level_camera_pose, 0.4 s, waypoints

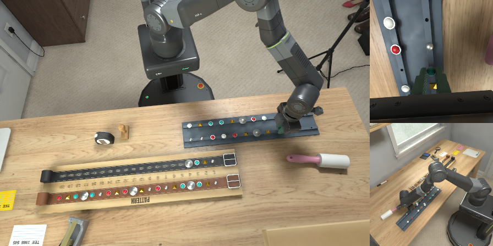R 345 881 390, 0 100 0, 9 0 -100, 17. Base. Camera 928, -5 90 43, 100 5 0
R586720347500600500509500400017 B500500500

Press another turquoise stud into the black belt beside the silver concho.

R570710342500600500508500400000
